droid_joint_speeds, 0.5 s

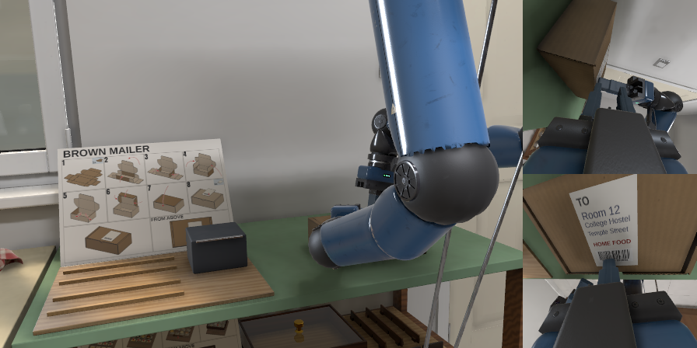R joints -25 11 90 13 -99 28, 445 13 86, -8 21 -97, -1 -98 -21, 0. L joints 0 -26 92 110 -42 -26, 403 77 107, 78 -63 -9, 11 0 99, 30. Torso joints 746. Base. Camera -428 517 376, 95 -27 -17, -28 -96 -4

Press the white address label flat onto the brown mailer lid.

[0.00, 0.00, 0.00, 0.00, 0.00, 0.00, 1.00, 0.01, 0.00, 0.01, -0.02, -0.01, 0.02, 0.68, 0.000, 0.000, 0.000, 0.000]
